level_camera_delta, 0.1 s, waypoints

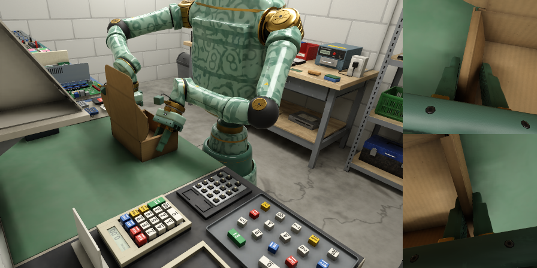R -241 464 948, 0 100 1, -65 -1 76, 9. L -120 469 775, -37 78 -51, -65 18 74, 28. Base. Camera 504, 3 47 88, 100 -5 0

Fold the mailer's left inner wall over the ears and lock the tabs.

R499502501501500501497 L504515493499500498497 B500500500
